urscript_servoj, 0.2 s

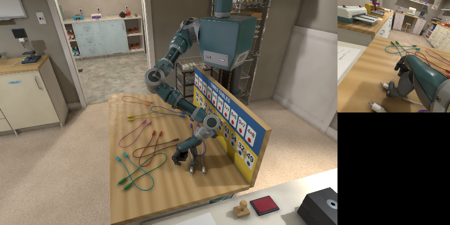R joints 61 -1 -116 89 -163 97 -20, 459 134 27, 38 24 -90, 72 -69 12, 24, tips 16 18 107, 17 71 108, 6 43 74, -10 40 66, -22 39 60. Torso joints 765. Base. Camera 906 508 689, -58 -60 -55, -70 71 -4
servoj([1.0605, -0.0224, -2.0175, 1.5573, -2.8479, 1.6924, -0.3414])
rq_move(192)
set_thumb([0.016, 0.018, 0.107])
set_index([0.017, 0.071, 0.108])
set_middle([0.006, 0.043, 0.074])
set_ring([-0.010, 0.040, 0.066])
set_little([-0.022, 0.039, 0.060])
set_torso([0.765])
set_base([0.000, 0.000, 0.0000])

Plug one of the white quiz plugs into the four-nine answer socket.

servoj([1.0715, -0.0261, -2.0042, 1.5729, -2.7966, 1.6815, -0.3063])
rq_move(222)
set_thumb([0.017, 0.028, 0.106])
set_index([0.018, 0.066, 0.108])
set_middle([0.006, 0.044, 0.074])
set_ring([-0.010, 0.041, 0.066])
set_little([-0.021, 0.039, 0.059])
set_base([0.000, 0.000, -0.0003])
